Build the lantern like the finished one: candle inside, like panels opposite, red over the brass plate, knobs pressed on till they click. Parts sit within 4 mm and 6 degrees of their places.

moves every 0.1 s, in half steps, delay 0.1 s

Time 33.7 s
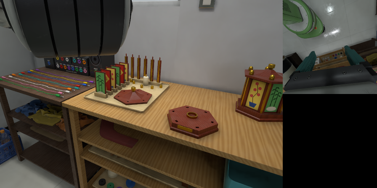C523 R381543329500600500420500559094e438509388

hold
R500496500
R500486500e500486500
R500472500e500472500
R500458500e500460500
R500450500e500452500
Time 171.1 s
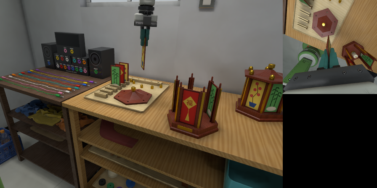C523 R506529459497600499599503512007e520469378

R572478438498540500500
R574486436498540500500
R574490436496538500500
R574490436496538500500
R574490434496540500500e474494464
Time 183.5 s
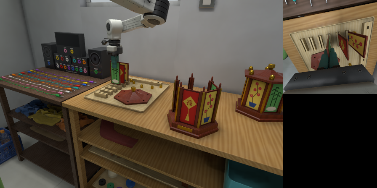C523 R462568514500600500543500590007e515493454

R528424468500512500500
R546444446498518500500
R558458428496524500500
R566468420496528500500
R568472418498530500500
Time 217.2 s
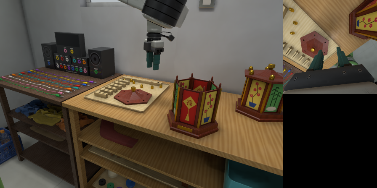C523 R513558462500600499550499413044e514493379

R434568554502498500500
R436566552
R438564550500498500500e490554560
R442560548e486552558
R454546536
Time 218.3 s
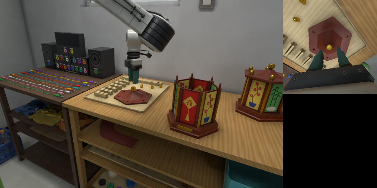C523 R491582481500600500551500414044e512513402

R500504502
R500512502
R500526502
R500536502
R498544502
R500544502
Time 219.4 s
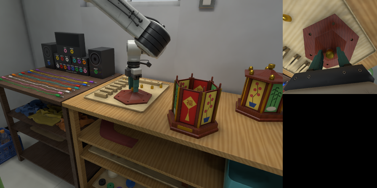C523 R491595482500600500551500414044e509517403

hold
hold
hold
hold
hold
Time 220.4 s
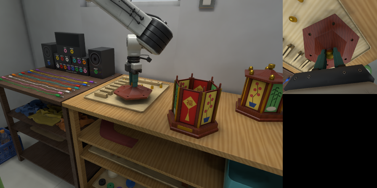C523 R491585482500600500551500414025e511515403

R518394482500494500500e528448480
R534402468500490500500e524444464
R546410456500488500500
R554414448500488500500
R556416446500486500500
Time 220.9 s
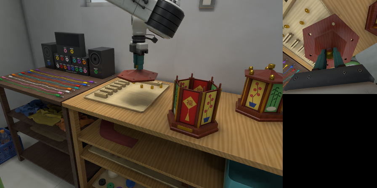C523 R499559474500600500557500418025e517501395

R558422442500486500500
R562430440500486500500
R568446434500486500500
R574462430498486500500e476464430
R576474428500488500500
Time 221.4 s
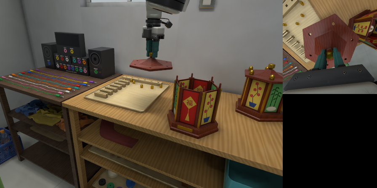C523 R515542457500600500568500426025e516485377

R572482430500488500500
R554488446500492500500
R536492466500494498500
R516494484
R506496494
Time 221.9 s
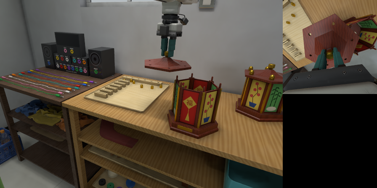C523 R530538443500600500574500432025e509480364

hold
hold
hold
R510498490
R524498478
R544498458
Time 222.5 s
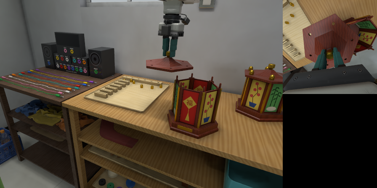C523 R531538442500600500574500432025e509479363

R560500444
R572500434
R574500432e484496480
R570502436e488500486
R562504442
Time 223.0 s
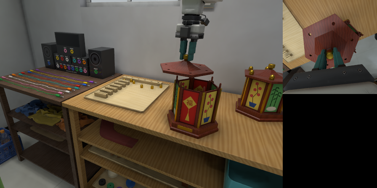C523 R548539426500600500574500432025e504477356

R546510458
R530514472
R516520484
R506522492
R502524498
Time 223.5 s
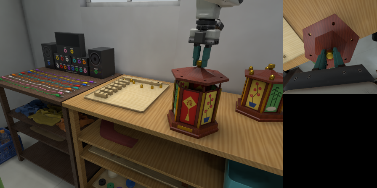C523 R557543417500600500574500432025e503478355

R500524500
R500524500
R498522500
R500516500
R500510500
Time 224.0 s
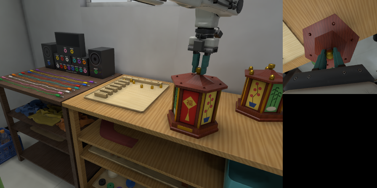C523 R557549417500600500574500432025e502482356

hold
hold
R500502500500500500519
R500500500
hold
hold
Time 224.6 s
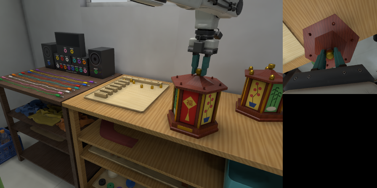C523 R557550417500600500574500432033e502482356

hold
hold
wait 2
R500486500
R500470500
R500448500
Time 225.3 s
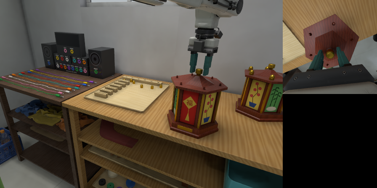C523 R557548417500600500574500432044e503482356

R498434504
R490442520
R484462540500500502492
R476492564e526502532
R468514584e532520546
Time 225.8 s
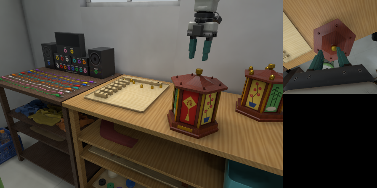C523 R555536423500600500573500432044e505475356

R465528594500498500500
R463532596
R463532598
R463532598
R465532596
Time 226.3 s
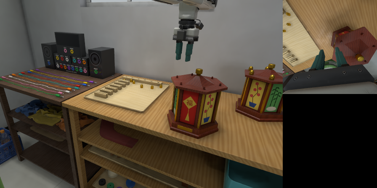C523 R546543448500600500574500433036e514480370

R465534596
R465542592500498500500
R464550588
R468556584e510540576
R470562582e504544576
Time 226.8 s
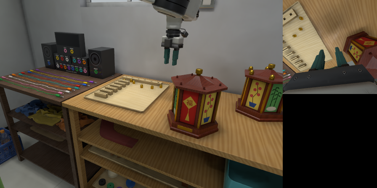C523 R537555473500600500575500433036e521487390

R470566580
R470566580
R470566580500498498500
R468564580
R468564578
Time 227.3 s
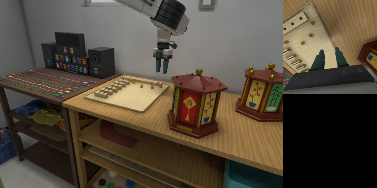C523 R529572494500600499575499434036e521497412

R470564578
R472564576
R472558572502498500500
R478544554
R488526534
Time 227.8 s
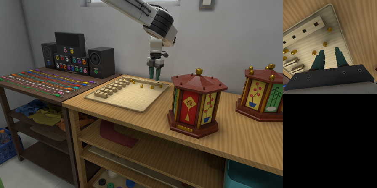C523 R522589514500600499576500435036e516505434

R496512516
hold
hold
R500498500
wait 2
R498502498
R496510498
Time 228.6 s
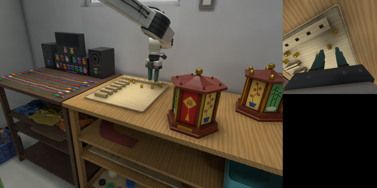C523 R521591517500600500576500435036e514507439

R494524498
R494534498
R496542498
R500542500
R500534500
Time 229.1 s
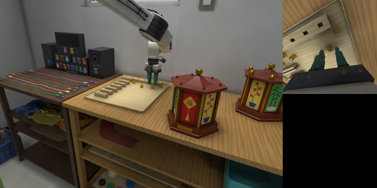C523 R520598517500600500576500435036e512510440

R500522500500500500474
R500510500
R500504500
R500502500
hold
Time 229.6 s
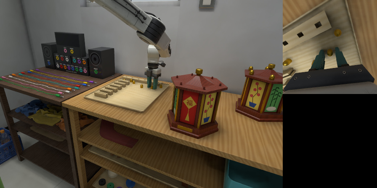C523 R520604517500600500576500435035e510512442

hold
hold
hold
hold
R500486500
R500470498
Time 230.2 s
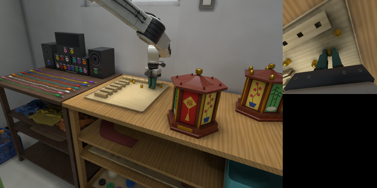C523 R520604517500600500576500435018e510512442

R502448494
R504432486e524478468
R510422470
R516422450
R520424434
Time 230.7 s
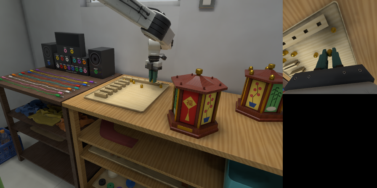C523 R521590514500600500576500435018e515507435

R522426426
R526426424
R524426422
R524426422
R524426422
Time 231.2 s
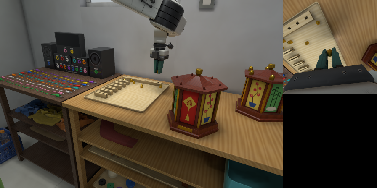C523 R527570495500600500576500435018e522497414

R526426424
R526426424e498464424
R524426424
R524426424
R524426424
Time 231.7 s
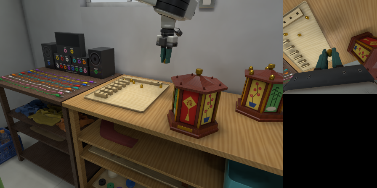C523 R533551475500600500576500435018e522487393

R524430422500502500500
R526444418
R530460412
R531480404
R531494400
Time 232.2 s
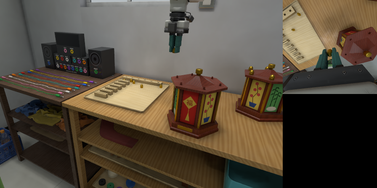C523 R539535453501600500575500434018e516477373

R531502398e454502432
R531502396
R531504396
R533504396
R533504396
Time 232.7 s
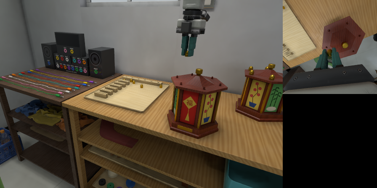C523 R548534426500600500575500434018e504476355

R533502398
R529506406
R526512418
R518524442
R510534468
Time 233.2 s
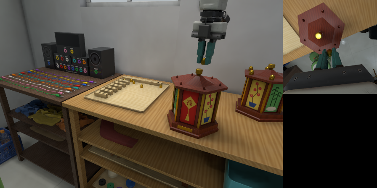C523 R555536400500600500575500434018e493475345

R504540488
R500540496
R500532500e498524504
R500520500
R500510502
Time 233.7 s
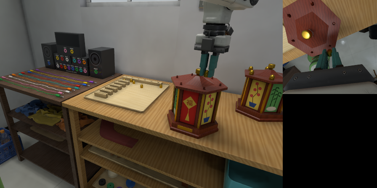C523 R557546396500600500575500434018e492480345

hold
hold
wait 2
R500504500
R500510500
R500518500
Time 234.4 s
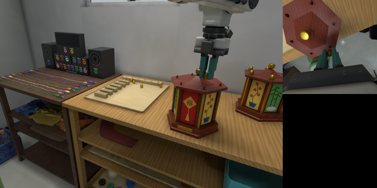C523 R557547396500600500575500434018e492481345

R500524500
R500526502
R500524502
R498522500
R498518500
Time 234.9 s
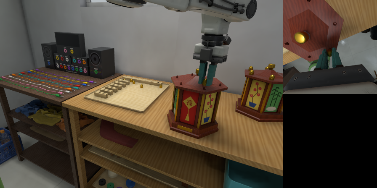C523 R557553396500600500575500434018e492484346

R500514500
R502508500
R500504500
hold
hold
R500500500500500500510
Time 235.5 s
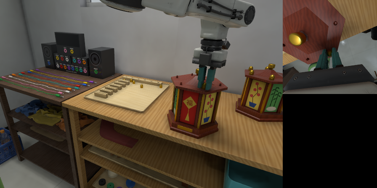C523 R557556396500600500575500434018e492486347

R500500500500500500507
hold
hold
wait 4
R500476500
R498458500500500500475
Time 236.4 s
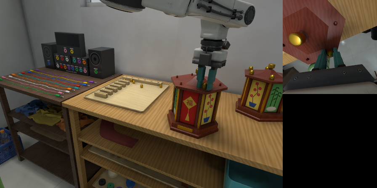C523 R557557396500600500575500434025e492486347

R500464500
R500486500
hold
R500502498
R500512500
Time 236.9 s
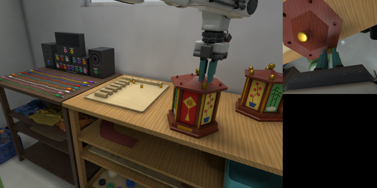C523 R557550396500600500575500434013e492482346

R498520500
R498524500
R498534500
R498534500
hold
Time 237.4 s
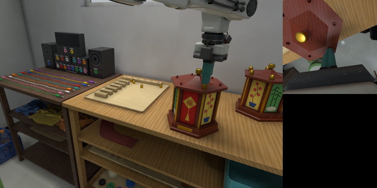C523 R557552396501600500575499434000e492483346

hold
R496520500
R496504500
R496476502e500494498
R496444508500500500536
R496434526500498500500
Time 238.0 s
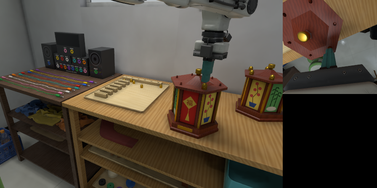C523 R557549396500600500575500434000e492482346

R492446548500496500500
R486468576500494500500
R481482596500492500500
R481492606500490502500
R481494608500490502500
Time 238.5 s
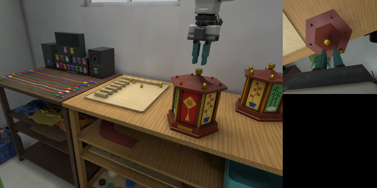C523 R554538414501600500578500438027e498477350

R479494608500490500500
R479492608500490500500
R481492608500490500500e548506570
R481494608500490500500
R481500606502492500500
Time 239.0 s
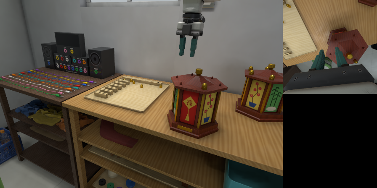C523 R549537443500600499584500446036e512477366

R481510602502492500500
R483530596500490500500
R483550590500490500500
R484562584500490500500
R484568582502490500500
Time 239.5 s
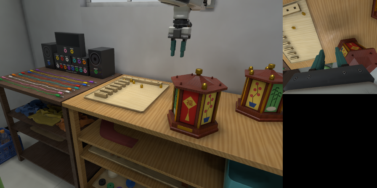C523 R544544469500600500588500453036e522480388

R486572580502490498500
R484572580500492498500
R484572580500492498500
R484570582502490500500
R484570582502490500500
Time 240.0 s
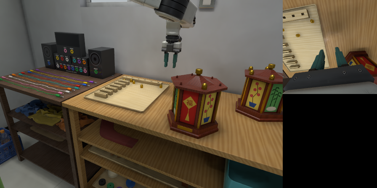C523 R540563490500600500592500460036e524489409

R484572582500490500500e482540586
R484572580500490498500
R484570580502492498500
R486568578502492500500
R488564572500492500500
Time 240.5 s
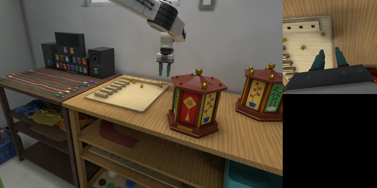C523 R536582512500600500595500468036e520499432

R490548556500494498500
R494528536502496498500
R500512516
R502502506
R500498502
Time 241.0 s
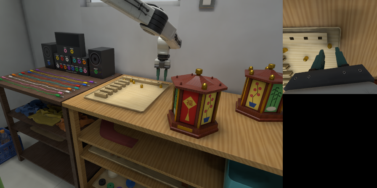C523 R535592522500600500596500472036e513503448

hold
hold
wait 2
R500510500
R500524500
R500542500
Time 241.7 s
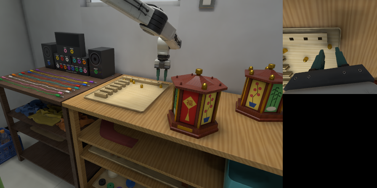C523 R535593523500600500596500472036e513504449

R500550500
R500546500
R500532500500500500474
R500516500
R500506500
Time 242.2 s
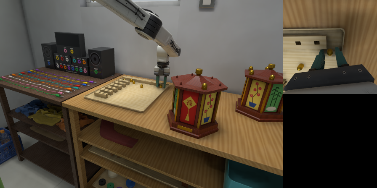C523 R535604523500600500596500472036e507509454

hold
hold
hold
hold
hold
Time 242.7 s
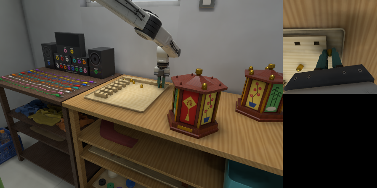C523 R535604523500600500596500472017e507509454

hold
R500486500
R500470498
R502450492500498500500
R506434484
R514428466500494500500
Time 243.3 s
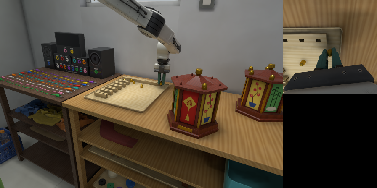C523 R535596522500600500596500473017e510506450

R520430444500490500500
R526436426500488502500
R530438418498488502500
R530440414498486502500e523476410
R530440414500486500500
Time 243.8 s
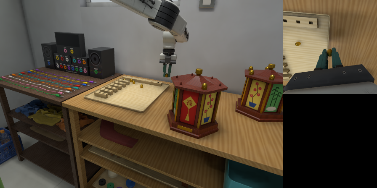C523 R541579505501600500598500482017e520498430

R530440414500486500500
R532440414498486500500
R532442414498486502500
R532440414500486502500
R530440416500486500500
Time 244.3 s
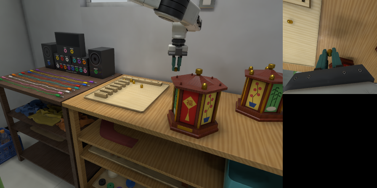C523 R549563482500600500600500495017e524490407

R530442414500486500500
R532448412500486500500
R533454408500486502500
R533464406498486500500
R535470402498488500500e478486436
